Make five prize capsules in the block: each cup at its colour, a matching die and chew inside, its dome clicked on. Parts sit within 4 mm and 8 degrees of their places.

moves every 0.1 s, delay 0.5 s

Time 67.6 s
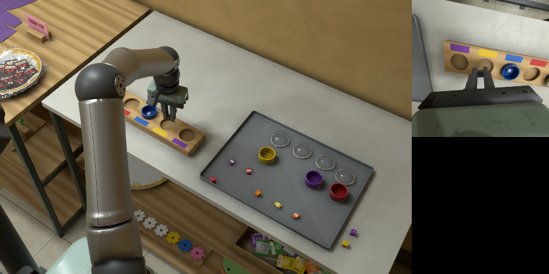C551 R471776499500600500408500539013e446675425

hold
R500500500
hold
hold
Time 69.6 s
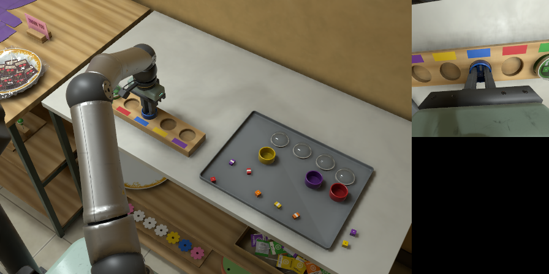C551 R458787510500600500418500558016e440687431

R500487500
R503485500
R515485496500498500500
R529489491500496500500
R541492488500496501500
R547495487500495500500
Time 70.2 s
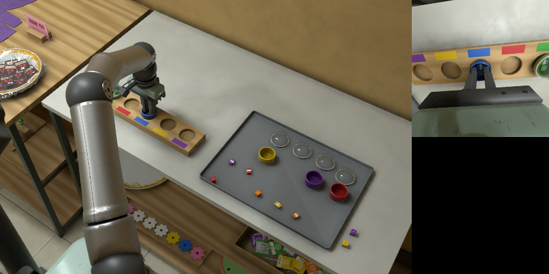C551 R458783510500600500418500558016e440685430

R551497487500494500500e522493498
R551498486500494500540
R550498486500494500540
R550499485500494500540
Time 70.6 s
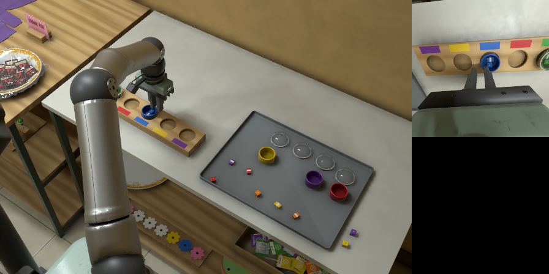C551 R469778507500600500416500554016e446680428

R550500486500494500513
R551500486500494500500
R551500486500494500500
R550501486500494500500
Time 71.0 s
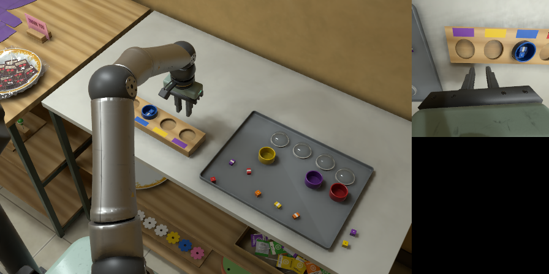C551 R489777502500600500412500547040e454678428

R550501486500494499500e526507500
R550501486500494499500
R550501486500494500500
R551503485500494500500
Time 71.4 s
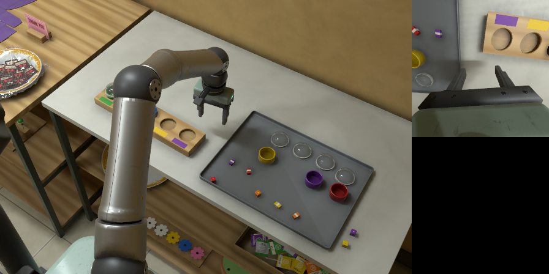C551 R511777495500600501408499539068e467677427

R551503485500494500500
R550503486500494500500
R550504486500494500500
R549505487500494499500
